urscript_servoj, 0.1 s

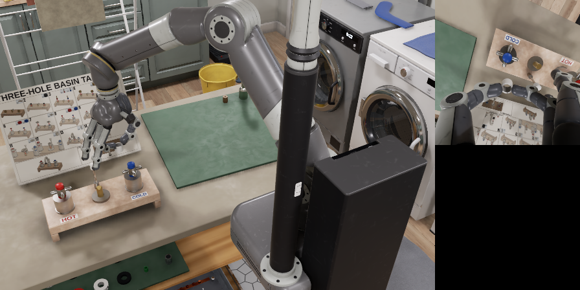R joints -20 32 19 88 -31 72 -84, 555 330 194, 0 0 -100, -27 96 0, 16, tips 0 -22 159, 30 96 176, 0 18 160, -30 95 176. Torso joints 813. Base. Camera -586 558 1054, 71 -35 -61, -45 -89 -2
servoj([-0.3557, 0.5624, 0.3243, 1.5438, -0.5476, 1.2597, -1.4650])
rq_move(228)
set_thumb([0.000, -0.022, 0.159])
set_index([0.030, 0.096, 0.176])
set_middle([0.000, 0.018, 0.160])
set_ring([-0.030, 0.095, 0.176])
set_torso([0.813])
set_base([0.000, 0.000, 0.0000])

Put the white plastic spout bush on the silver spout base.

servoj([-0.3736, 0.5812, 0.3618, 1.5248, -0.5687, 1.2697, -1.5624])
rq_move(253)
set_thumb([0.000, -0.010, 0.152])
set_index([0.030, 0.095, 0.177])
set_middle([0.000, 0.001, 0.151])
set_ring([-0.030, 0.094, 0.176])
set_base([0.000, 0.000, -0.0002])
